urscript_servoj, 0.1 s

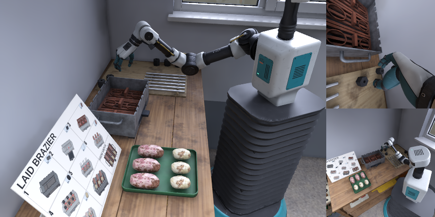R joints 50 36 88 33 -94 -28, 593 -479 959, 6 -31 -95, 95 32 -4, 50, tips 15 14 125, 23 79 126, 6 80 126, -10 40 66, -22 39 59. Torso joints 256. Base. Camera 891 762 1561, -33 -76 -57, -93 37 3
servoj([0.8782, 0.6270, 1.5313, 0.5682, -1.6325, -0.4838])
rq_move(121)
set_thumb([0.015, 0.014, 0.125])
set_index([0.023, 0.079, 0.126])
set_middle([0.006, 0.080, 0.126])
set_ring([-0.010, 0.040, 0.066])
set_little([-0.022, 0.039, 0.059])
set_torso([0.256])
set_base([0.000, 0.000, 0.0000])

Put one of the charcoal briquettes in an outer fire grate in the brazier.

servoj([0.8227, 0.7150, 1.4602, 0.7477, -1.5548, -0.6909])
rq_move(122)
set_little([-0.021, 0.039, 0.059])
set_base([0.000, 0.000, 0.0002])
